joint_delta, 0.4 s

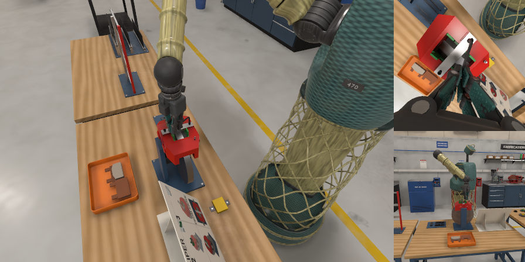R joints 141 52 15 116 108 53 -144, 622 -411 368, -2 0 -100, -4 100 0, 4. Torso joints 804. Base. Camera 986 34 944, -51 -47 -72, -68 73 1

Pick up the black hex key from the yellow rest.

R499500499502496497503496 B500500500
